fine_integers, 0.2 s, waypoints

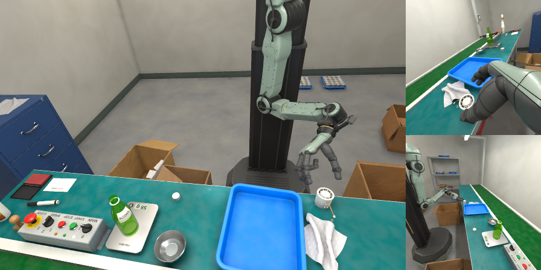R 504 140 853, 76 24 -61, 30 -95 0, 88, tips 19 3 149, 31 110 150, 8 109 150, -14 48 80. Camera 1094 -102 1501, -76 -22 -61, -20 97 -11
50393,14012,85268,-26765,-4142,-13155,8777,1948,264,14902,3076,10955,14989,788,10947,14999,-1363,4803,7961

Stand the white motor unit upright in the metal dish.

52356,14398,83268,-26826,-3989,-13158,7549,1948,964,14902,3076,10055,14989,788,10147,14999,-1362,4802,7971
